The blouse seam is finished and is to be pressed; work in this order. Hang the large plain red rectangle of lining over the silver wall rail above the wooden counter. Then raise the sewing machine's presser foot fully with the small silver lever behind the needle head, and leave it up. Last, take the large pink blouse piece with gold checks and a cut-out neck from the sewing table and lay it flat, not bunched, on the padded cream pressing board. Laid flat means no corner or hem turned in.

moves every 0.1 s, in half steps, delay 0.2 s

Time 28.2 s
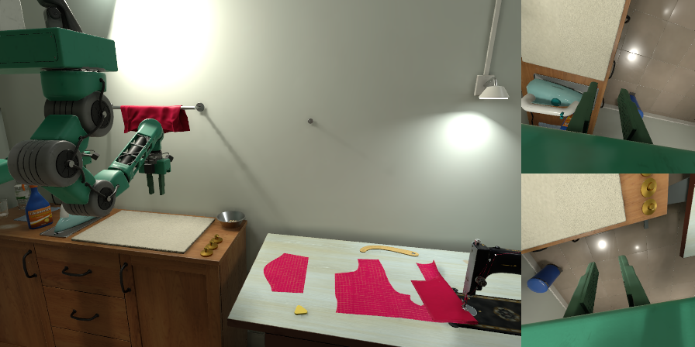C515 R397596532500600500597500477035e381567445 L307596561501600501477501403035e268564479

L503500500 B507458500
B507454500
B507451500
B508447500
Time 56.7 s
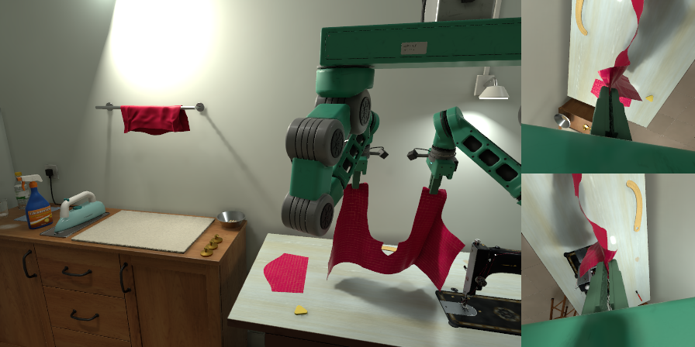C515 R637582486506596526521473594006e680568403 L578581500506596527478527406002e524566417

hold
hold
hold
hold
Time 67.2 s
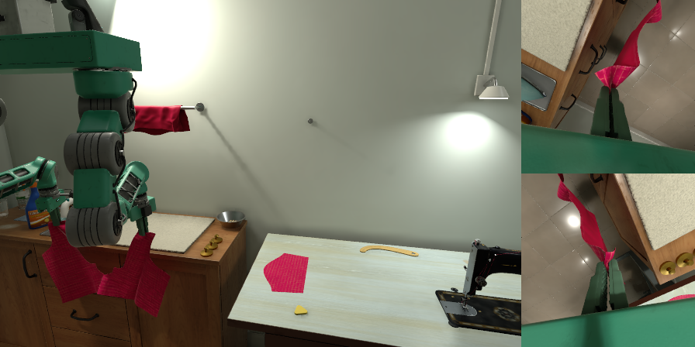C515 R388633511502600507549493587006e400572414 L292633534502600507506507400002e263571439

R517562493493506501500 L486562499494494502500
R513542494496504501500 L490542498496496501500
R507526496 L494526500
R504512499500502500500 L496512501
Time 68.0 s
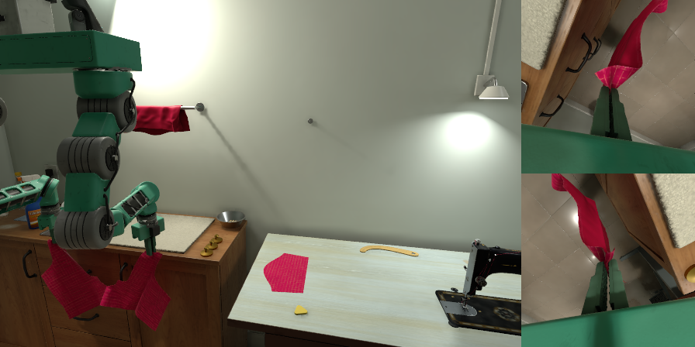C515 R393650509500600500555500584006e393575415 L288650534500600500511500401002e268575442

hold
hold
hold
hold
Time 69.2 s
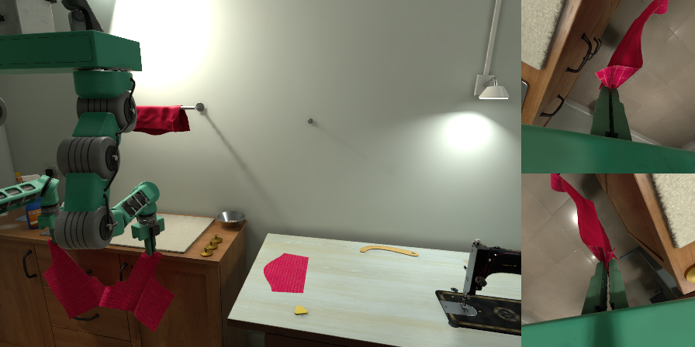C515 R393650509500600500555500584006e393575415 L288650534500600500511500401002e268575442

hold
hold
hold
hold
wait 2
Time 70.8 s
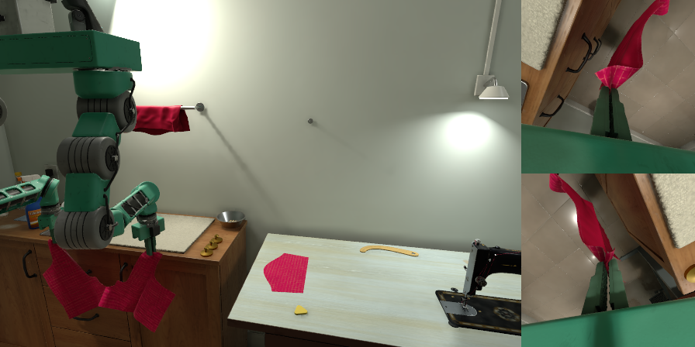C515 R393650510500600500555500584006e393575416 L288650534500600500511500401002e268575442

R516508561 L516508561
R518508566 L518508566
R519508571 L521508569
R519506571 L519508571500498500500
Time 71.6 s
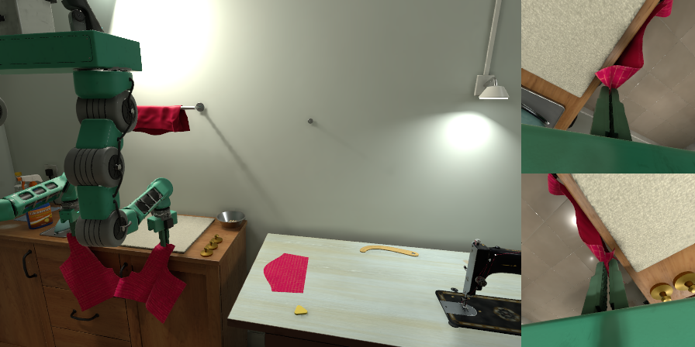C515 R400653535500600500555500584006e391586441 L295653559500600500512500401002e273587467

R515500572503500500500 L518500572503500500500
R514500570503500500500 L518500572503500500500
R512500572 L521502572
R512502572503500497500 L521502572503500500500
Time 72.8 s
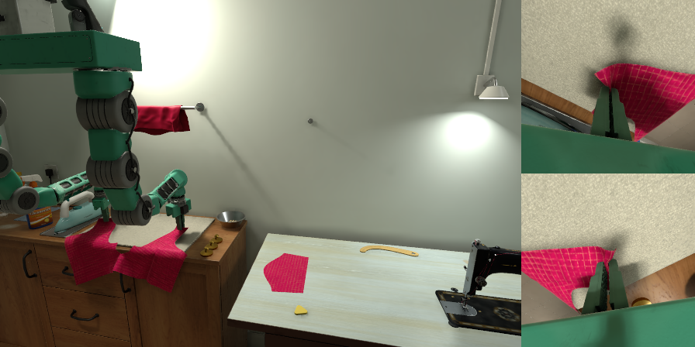C515 R405654575502600505550495586006e395588477 L309654598501600505506505400002e282588503

R480502571506486498500 L549500556506514500500
R480502571504486499500 L550502557506514500500
R481500570504486499500 L549502558507514499500
R481500570506486498500 L547502557506514498500
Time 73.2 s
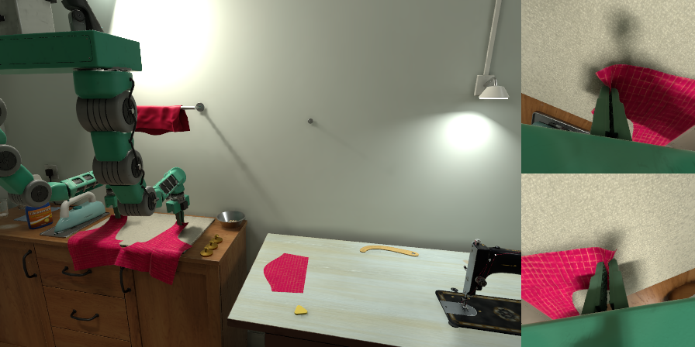C515 R401654589503600508542492590006e394585489 L319654610501600508497508400002e287585514

R483502568506488498500 L543502555507514499500
R484504567506488498500 L542502557506512500500
R487502567507488499500 L536502556506512500500
R489502566506490498500 L534502558506510500500
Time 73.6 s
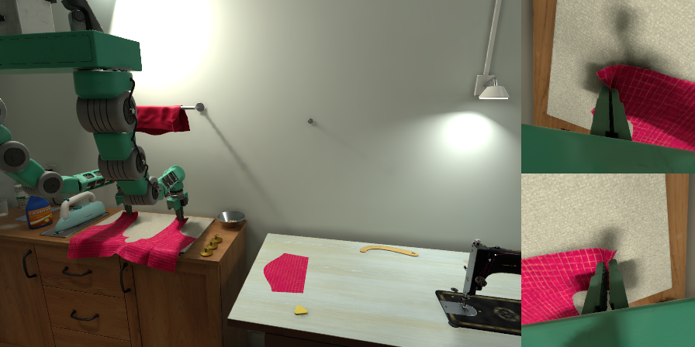C515 R397655603503599511533489594006e394580501 L328655621503599512488512401002e292580525

R489504563506490498500 L531504553507510499500
R489506560506490498500 L528508550506510500500
R493510549504492499500 L523510541504508499500
R495514537 L518514532503506500500
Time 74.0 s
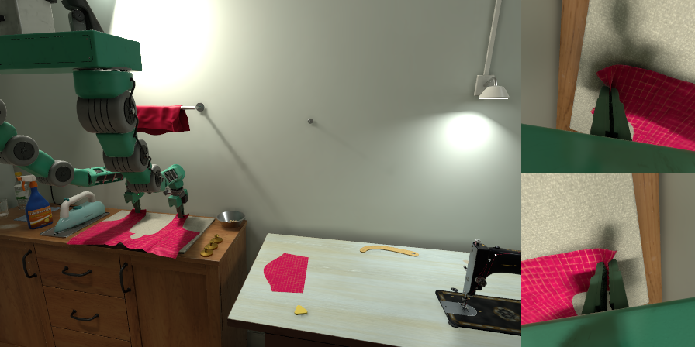C515 R395655616504599515526485595006e393572513 L335655632503599515481515403002e298572536

R497516521502496499500 L509516519
R498520510 L505518509502502499500
R498516501 L500516500
R500510500 L500512500
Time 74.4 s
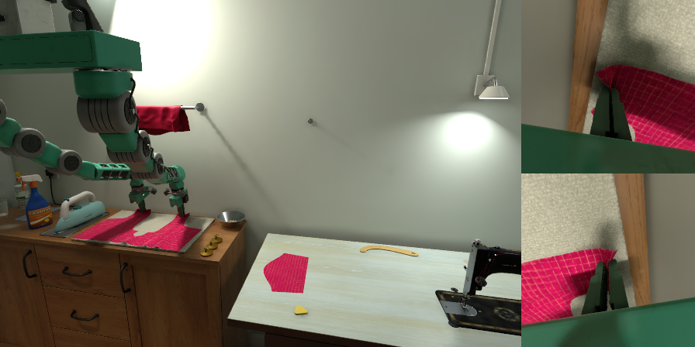C515 R394658623504599516522483596006e392563523 L338658638504599516478517404002e302564545

hold
hold
R500502500
R499502498
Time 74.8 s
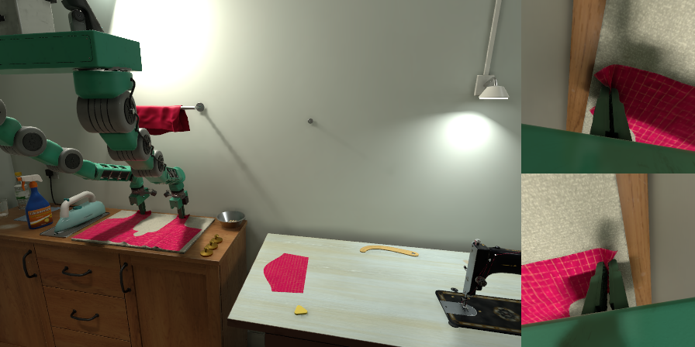C515 R394660623504599517522483596006e392561525 L338660638504599517477517404002e302562546

hold
hold
R501498502500500500525 L500496503500500500529
R501494504 L501494504
R502492509 L502492509
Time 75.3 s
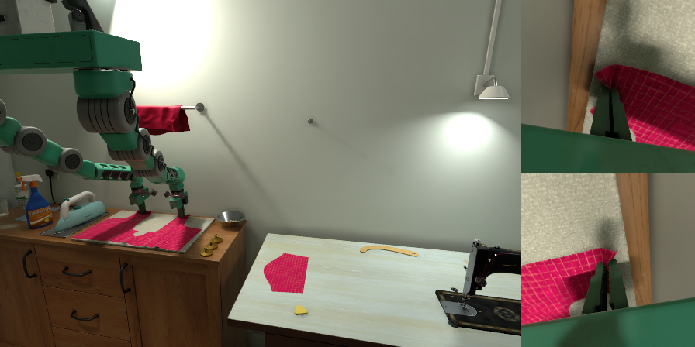C515 R394660623504599517522483596006e392561525 L338660637504599517478517404002e302562546

R502492511 L502492509
R502492509 L502492509
R501492504 L501494504
R500492500 L500492500
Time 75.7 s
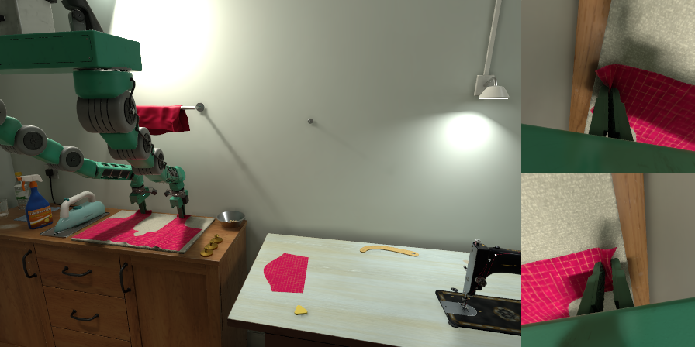C515 R395659624504598517522483596022e392558527 L339659639504599517478517404011e303560548

R500488500 L499488498
R500474500 L499474498
R500460497 L499458498
R501444492 L496448490
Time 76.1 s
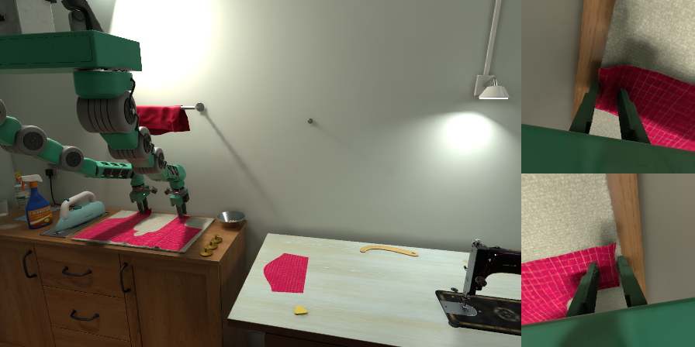C515 R395657625504598517522483596031e392559526 L339657639504599517478517404031e302561547

R503440479500502500500 L491440484
R507440459498504501500 L477440467500496500500
R514444437498504501500 L461442449498494501500
R521446418498506501500 L446448430497494500500
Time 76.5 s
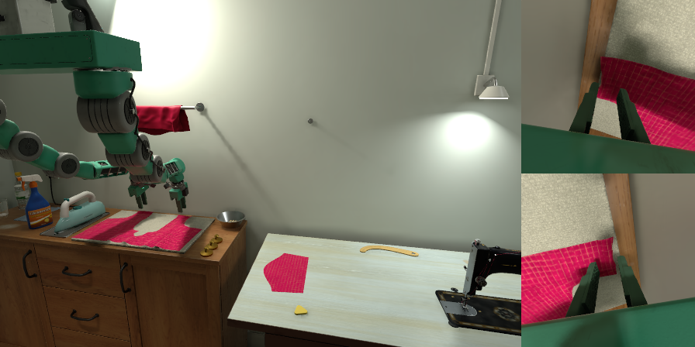C515 R395647623504598517522482596031e393566519 L338647638505598517477518404031e300567541

R525448404498508501500 L440448422497494500500
R525448401498508501500 L436450418497492500500
R525450398497508503500 L436448418497492500500
R526448400497508503500 L437448419497492500500
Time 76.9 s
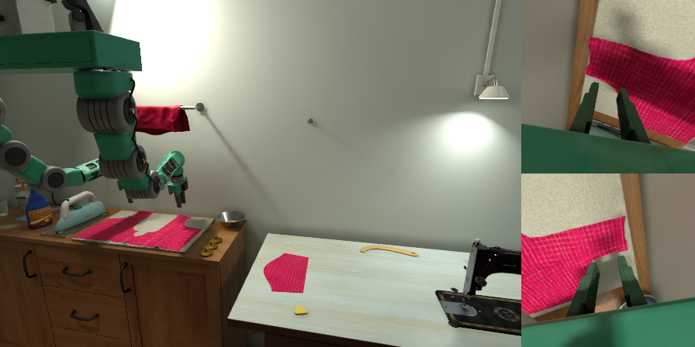C515 R398636608504598517527483595031e394577503 L329636626504598517481517403031e293578527

R526448400497508500500 L434448419497492500500
R526448400497506500500 L434450419497492500500
R526448400496506501500 L433448418497494500500
R526448400497508503500e499510429 L436448418496492501500
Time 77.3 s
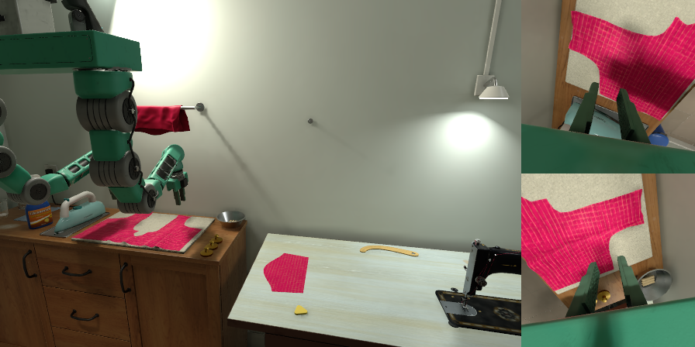C515 R403626589504599516532483593031e395583486 L316626610504599516487517402031e286584512

R525448401498508501500e497510433 L437448419496492501500
R525450401497508500500e496502432 L436450421496492501500e491498465
R526450403496508501500e497498460 L434450419497494500500e483494435
R526452405496508501500e491486436 L437452422497494500500e491494457
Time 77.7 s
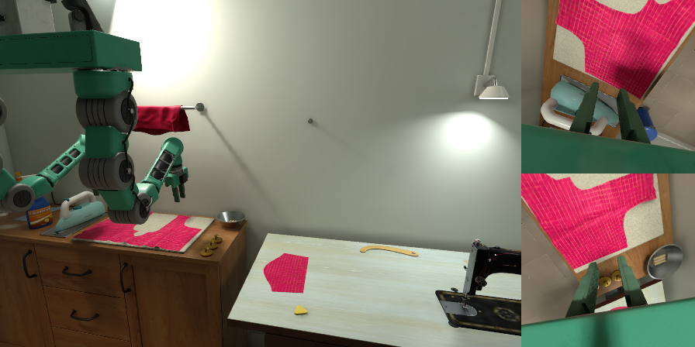C515 R408615569503599516536484592031e394585471 L303615594504599515492516402031e281585498

R524454412498506501500 L443456425497494500500
R517466429497504500500 L457464445498494501500
R511478455497504500500 L470480463498496501500
R507490481 L484490485
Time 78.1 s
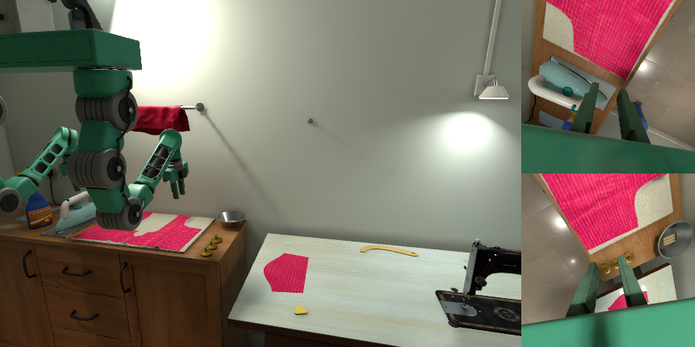C515 R412605551503599514541486590031e392583458 L291605579504599514496514401031e278585487

R503498495
hold
hold
hold
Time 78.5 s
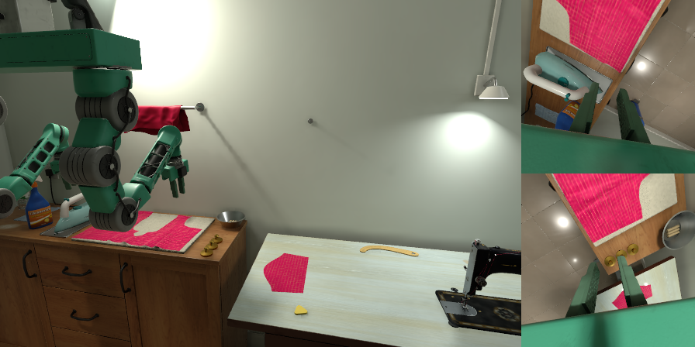C515 R414602545503599513542486589031e391582454 L287602574503599514498514401031e278584482

hold
hold
hold
hold
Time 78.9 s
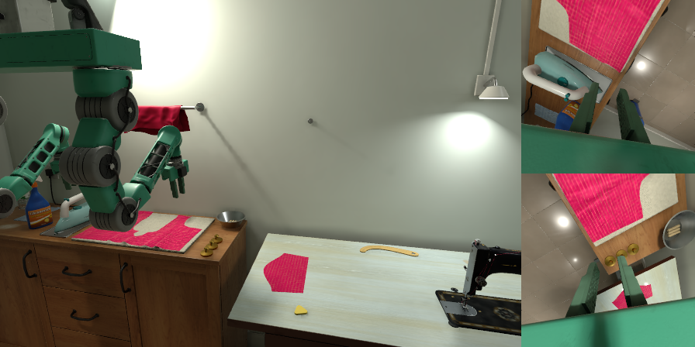C515 R414602545503599513543487590031e391582454 L287602574503599514498514401031e278584483

hold
hold
hold
hold
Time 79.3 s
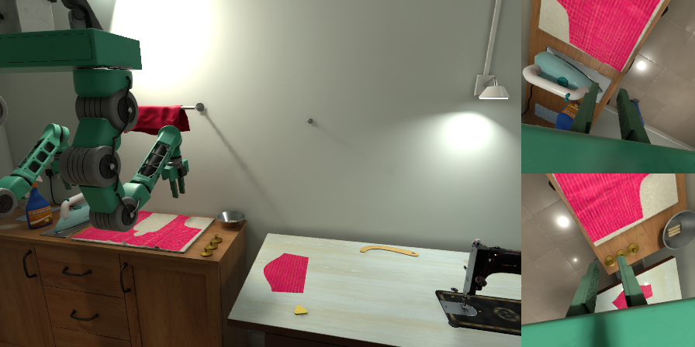C515 R414602545503599513543487590031e391582454 L287602574503599514498514401031e278584483

done
